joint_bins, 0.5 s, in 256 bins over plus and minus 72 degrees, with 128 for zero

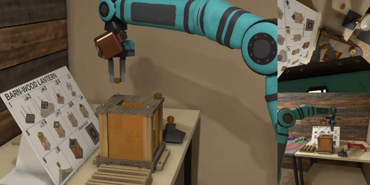R joints 22 15 72 0 93 -154, 752 -278 248, 0 0 -100, -74 -67 0, 23. Camera 160 847 518, 40 -88 -24, -91 -41 -2

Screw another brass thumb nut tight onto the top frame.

128 127 132 128 124 128 30
